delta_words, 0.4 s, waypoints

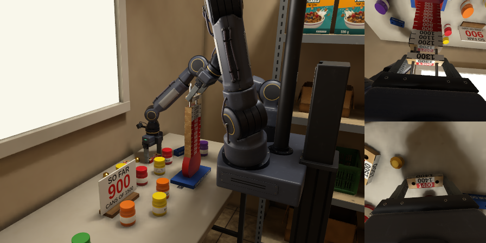R -137 608 1352, 0 100 0, 52 0 86, 89. L 53 257 1177, -53 80 28, -46 0 -89, 90. Base. Camera 626, 0 30 95, 100 -1 0

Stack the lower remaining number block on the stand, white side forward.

R right 0 close 5 L down 24 tipaway 1 tipleft 2 close 5 B500500500
